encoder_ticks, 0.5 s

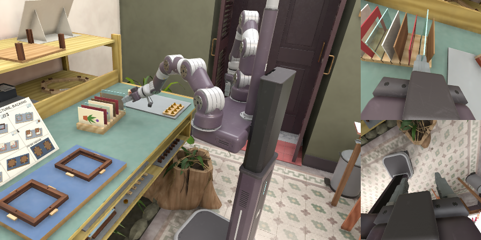R joints 53 -1 35 120 0 26 -52, 225 -403 171, 0 -1 -100, -1 -100 1, 71. L joints -24 55 30 55 75 -37 -47, 691 51 120, 81 28 -51, 32 -95 -1, 2. Torso joints 789. Base. Camera -408 1107 786, 49 -74 -46, -82 -57 6
2647,2040,2442,3412,2047,2340,1456,71,1775,2673,2393,2674,2904,1622,1517,2,789,0,0,2048

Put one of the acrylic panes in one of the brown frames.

2645,2039,2442,3413,2047,2339,1458,71,1641,2403,2545,2930,2901,1512,1658,0,789,0,0,2048
